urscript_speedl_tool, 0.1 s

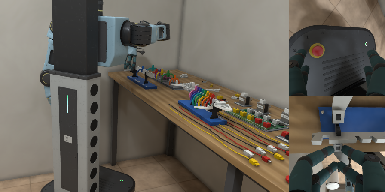R -87 332 1819, -16 98 -12, 42 -4 -91, 11, tips 18 -12 130, 19 16 131, -19 7 131, -19 -4 130. L -294 828 1530, 53 85 -5, 75 -50 -43, 112, tips 19 66 131, 19 -66 131, -19 -66 131, -19 66 131. Base. Camera 1173, 1 27 96, 100 -5 0

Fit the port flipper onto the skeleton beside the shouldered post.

speedl(in_tool([0.000, 0.000, 0.000, 0.00, 0.00, 0.00]), a=5) # right
rq_move(255) # right
set_thumb([0.000, 0.000, 0.000]) # right
set_index([0.000, 0.013, 0.009]) # right
set_middle([0.000, 0.013, 0.009]) # right
set_ring([0.000, -0.016, 0.016]) # right
speedl(in_tool([0.000, 0.000, 0.000, 0.00, 0.00, 0.00]), a=5) # left
rq_move(0) # left
set_thumb([0.000, 0.000, 0.000]) # left
set_index([0.000, 0.000, 0.000]) # left
set_middle([0.000, 0.000, 0.000]) # left
set_ring([0.000, 0.000, 0.000]) # left
set_base([0.000, 0.000, 0.00])
